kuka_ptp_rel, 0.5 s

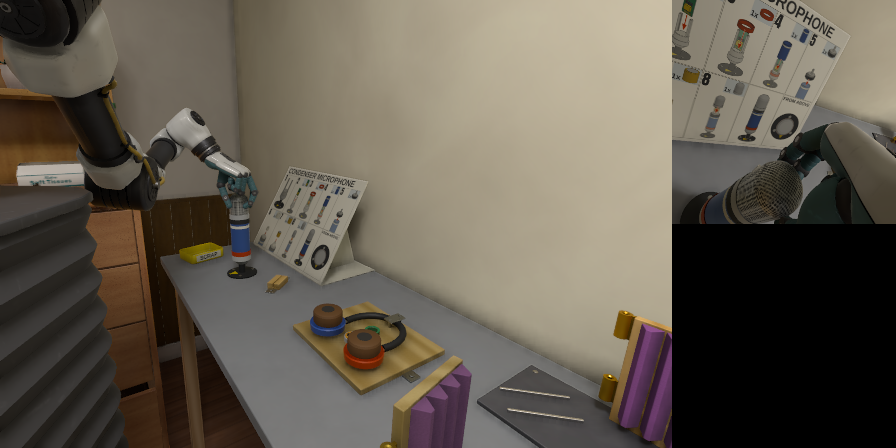R joints 40 -9 65 -47 -105 83, 546 -263 201, -1 -2 -100, 0 -100 2, 29, tips 4 28 122, 24 77 126, 4 69 124, -10 43 56, -22 42 50. Torso joints 442. Base. Camera -410 -451 402, 96 -7 -26, -7 -100 2

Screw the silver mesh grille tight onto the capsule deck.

PTP_REL {A1 -0.08, A2 0.90, A3 0.84, A4 0.68, A5 -0.23, A6 -0.80}
GRIP(36.5)
SET_thumb({thumb_x -15.4, thumb_y -39.2, thumb_z 15.1})
SET_index({index_x 2.8, index_y 30.9, index_z 7.5})
SET_middle({middle_x -0.9, middle_y 21.4, middle_z 7.0})
SET_base({forward 0.2, left 0.3, turn_left 0.10})
